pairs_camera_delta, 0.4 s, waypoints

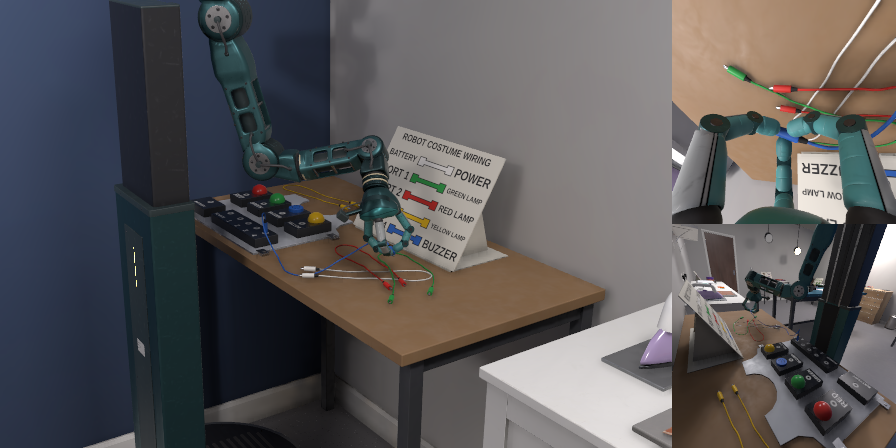R 127 70 2086, 24 95 19, 21 -24 95, 12, tips 0 -14 137, 11 7 136, -14 8 136. Base. Camera 825, 0 -94 -33

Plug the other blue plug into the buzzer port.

position x=-48 y=-17 z=+69 rotation rx=+13.4 ry=+25.4 rz=-1.6 grip=-12 thumb thumb_x=+0 thumb_y=+3 thumb_z=-2 index index_x=-4 index_y=-2 index_z=-3 middle middle_x=+6 middle_y=-4 middle_z=-4 | base forward=+0 left=+0 turn_left=+0.0
